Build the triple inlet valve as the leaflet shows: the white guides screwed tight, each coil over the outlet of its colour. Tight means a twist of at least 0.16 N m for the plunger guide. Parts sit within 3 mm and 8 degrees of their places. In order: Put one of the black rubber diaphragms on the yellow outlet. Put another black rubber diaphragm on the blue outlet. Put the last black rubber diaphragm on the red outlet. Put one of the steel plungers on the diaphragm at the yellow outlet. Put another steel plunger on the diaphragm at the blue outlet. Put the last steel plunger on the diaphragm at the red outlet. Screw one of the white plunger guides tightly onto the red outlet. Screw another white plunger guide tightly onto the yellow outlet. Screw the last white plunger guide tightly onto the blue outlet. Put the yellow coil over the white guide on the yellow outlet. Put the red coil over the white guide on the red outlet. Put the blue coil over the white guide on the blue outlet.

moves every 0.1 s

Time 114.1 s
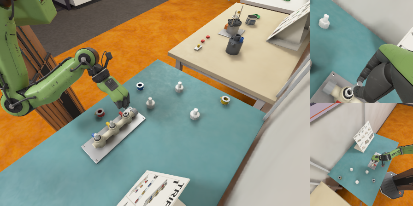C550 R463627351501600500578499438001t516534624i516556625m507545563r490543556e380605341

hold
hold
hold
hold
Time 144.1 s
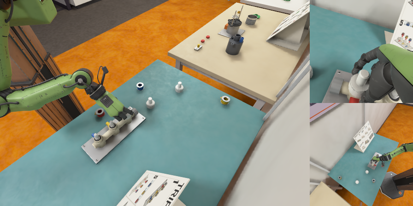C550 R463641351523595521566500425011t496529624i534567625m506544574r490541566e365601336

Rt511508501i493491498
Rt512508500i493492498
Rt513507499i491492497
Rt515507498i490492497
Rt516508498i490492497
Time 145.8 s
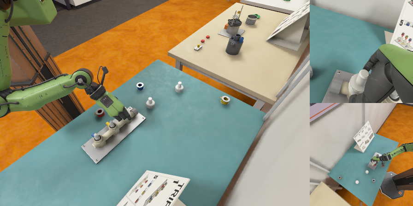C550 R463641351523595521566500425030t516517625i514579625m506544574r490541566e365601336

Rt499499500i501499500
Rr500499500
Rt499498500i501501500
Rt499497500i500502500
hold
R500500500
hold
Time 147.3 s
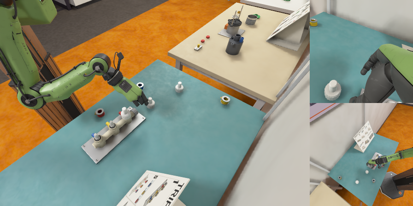C550 R483633365520595523575501434034t515513625i515580625m506544574r490540566e385611355

R543500536500487499500
R543499536500487499500
R543499536500488500500
R543499536500489500500
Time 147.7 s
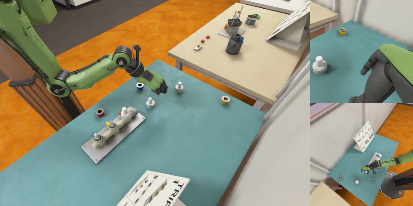C550 R502632380515595527586501450034t515513625i515580625m506544574r490540566e404612371

R542501535500489499500
R542502535500490499500
R539506532500491499500
R533510527500493499500
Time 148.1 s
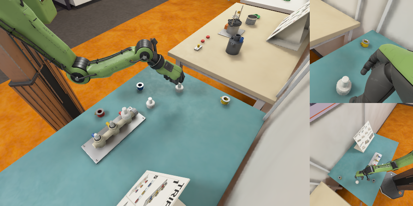C550 R521633394511595529593500464034t515513625i515580625m506544574r490540566e421605382

R521513517500496500500
R509514507
R501511501
R499505499
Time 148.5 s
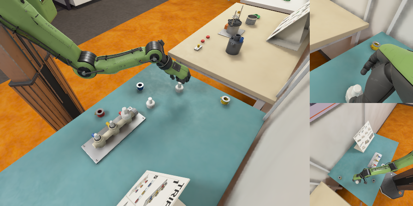C550 R527638399509595529595501468034t515513625i515580625m506544574r490540566e426602385

R500502499500500499500
hold
hold
R500505499
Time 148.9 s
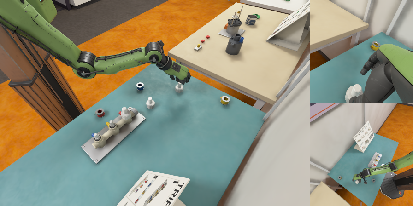C550 R527638399510595529595500468034t515513625i515580625m506544574r490540566e426603385

R501509499
R501517500
R501525500
R500526500
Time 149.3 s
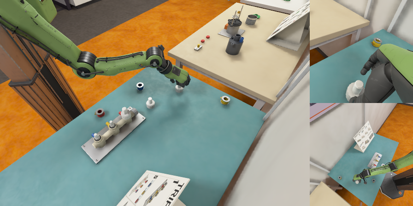C550 R527645399510595529595500468034t515513625i515580625m506544574r490540566e425603385

R500522500
R500517500
R500512500
R500506500
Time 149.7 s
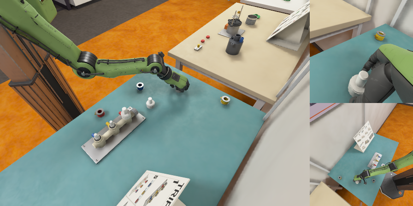C550 R527652399510595529595500468034t515513625i515580625m506544574r490540566e426603385

hold
hold
Rt500506500i500495500
hold
Rt500505500i500495500
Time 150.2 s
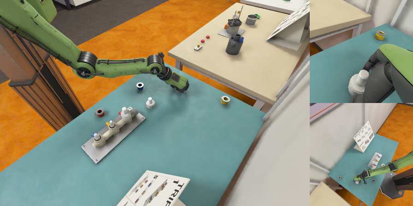C550 R527653399510595529595500468028t515517625i515577625m506544574r490540566e426603385

Rt500504500i500495500
Rt500504500
Rt500504500i500496500
Rt500504499
Rt501510498i501490498m500500498r500500498
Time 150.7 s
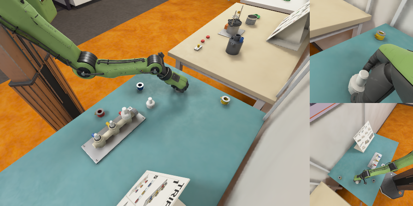C550 R527652399510595529595500468023t515521625i515574626m506544574r490540566e426603385

Rt501516496i502483496m500500497r500500497
Rt501516496i502483496m500500497r500500497
R500499500t501517496i502482496m500500497r500500497
R500493499m500500497r500500497
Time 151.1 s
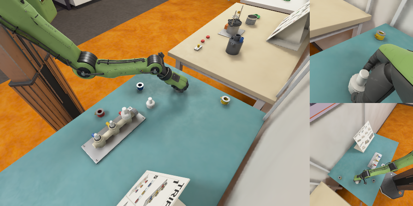C550 R527652399510595529595500468021t515522624i515572625m506544570r490540562e426603385

R497486495500501500500m500500497r500500497
R490477486500504500500m500500497r500501497
R483471477500506500500
R478469470500509500500m500500497r500501498
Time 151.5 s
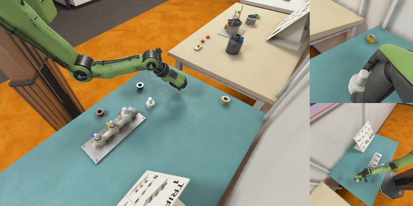C550 R524644395511595529593500464021t515522624i515572625m506544566r490541559e421606382

R475470466500510500500
R474472464500511501500m500501498r500501498
R475474465500512501500
R477477468500512500500
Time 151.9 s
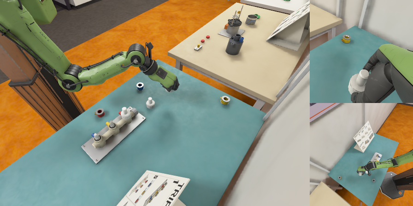C550 R511630378516595526586500448021t515522624i515572625m506545564r490542556e412609371

R481481474500510500500
R487487482500507501500
R493493490500504501500
R498498496
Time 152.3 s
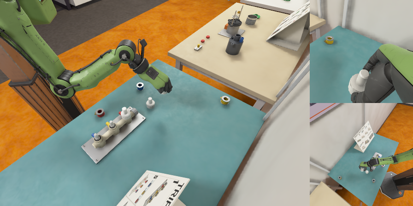C550 R505623370519595524579500439021t515522624i515572625m506545563r490542556e409609364

hold
R500501499500500500500
hold
B498500498
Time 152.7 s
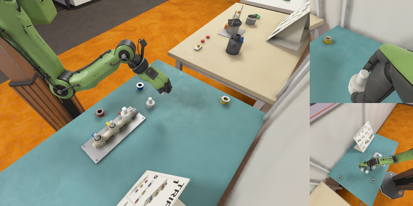C550 R505623370519595524579500438021t515522624i515572625m506545563r490542556e409609364

B489500488
B474501472
R496499499 B459502457
B450502448
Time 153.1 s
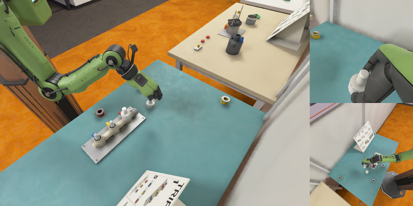C550 R496624361520595523575500434021t515522624i515572625m506545563r490542556e394609360

B446503444
R499500501 B449503445
B457502455
B469501470
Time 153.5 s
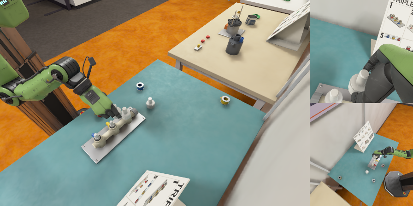C550 R455623338524595519562500422021t515522624i515572625m506545563r490542556e361609355

B486500486
R505503501
hold
hold
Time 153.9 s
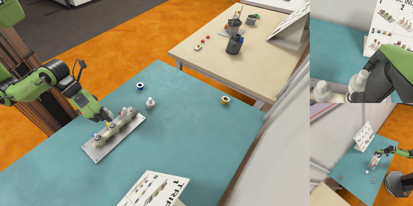C550 R451623336525595518560500420021t515522624i515572625m506545563r490542556e356609355

hold
hold
hold
hold
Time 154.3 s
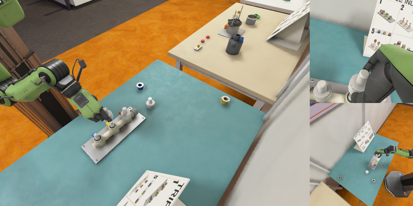C550 R450623336525595518560500420021t515522624i515572625m506545563r490542556e356609355

hold
hold
R499506501499499500500
R500514502499497499500
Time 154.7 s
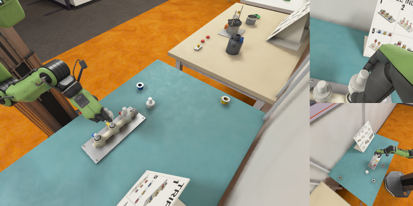C550 R451624336524595518561500421021t515522624i515572625m506545563r490542556e356609355

R500522502499497499500
R500525501499497499500
R500522501
R500514500500499500500
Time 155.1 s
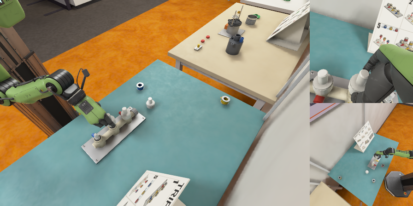C550 R451633337525595518564498423021t515522624i515572625m506545563r490542556e352610357

R500507500
hold
hold
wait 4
R500500500
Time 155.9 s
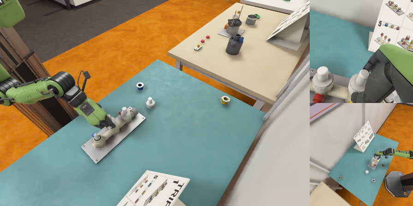C550 R451635337524595518564498423021t515522624i515572625m506545563r490542556e352611357

hold
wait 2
R501502500
R501504500
R501505500500499500500
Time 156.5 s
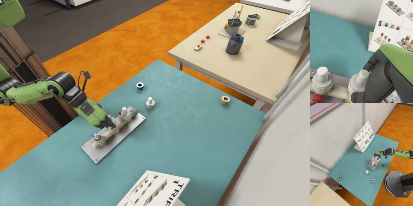C550 R451635336524595518564498423021t515522624i515572625m506545563r490542556e352611357

R500506500
R500506501
R500506501
R500506500t500516497m500500499r500501500
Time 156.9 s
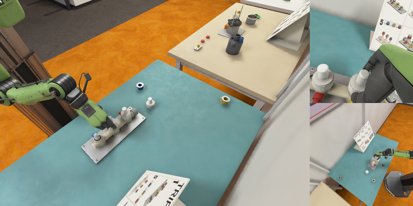C550 R451637337524595518565498424021t515522624i515572625m506545563r490542556e352611358

R500506500
R500505500
R500505500
R500505500500499500500
